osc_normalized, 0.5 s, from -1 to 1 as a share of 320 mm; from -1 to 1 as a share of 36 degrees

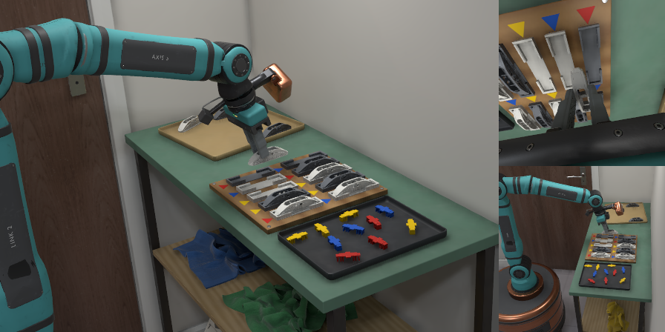R 635 159 86, 27 3 -96, -9 100 1, 20. Camera -30 -1305 761, 36 84 -40, 90 -43 -9

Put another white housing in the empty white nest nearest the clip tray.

[-0.068, -0.162, -0.057, 0.003, -0.012, -0.058, 1.00]
